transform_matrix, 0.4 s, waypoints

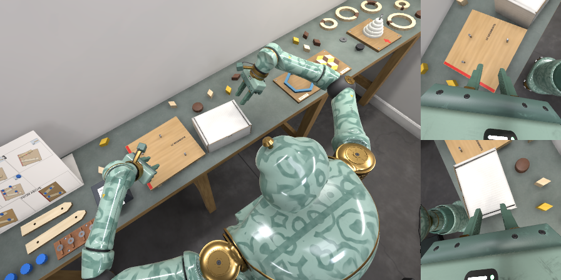R 554 -181 1048, 13 51 -85, 97 -25 -1, 41. L 511 269 1037, 39 -43 -82, -91 -31 -27, 35. Base. Camera 46 225 1829, 46 -21 -87, -55 -83 -9
right matrix: 0.214 0.969 0.125 0.554 0.822 -0.248 0.513 -0.181 0.528 -0.007 -0.849 1.048; gripper: 0.041
left matrix: 0.133 -0.913 0.387 0.511 -0.850 -0.305 -0.429 0.269 0.510 -0.272 -0.816 1.037; gripper: 0.035
base: 0.000 0.000 0.000

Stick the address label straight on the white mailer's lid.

right matrix: 0.214 0.969 0.126 0.554 0.822 -0.248 0.512 -0.181 0.527 -0.006 -0.850 1.048
left matrix: 0.021 -0.810 0.586 0.460 -0.959 -0.183 -0.217 0.370 0.283 -0.558 -0.780 1.024
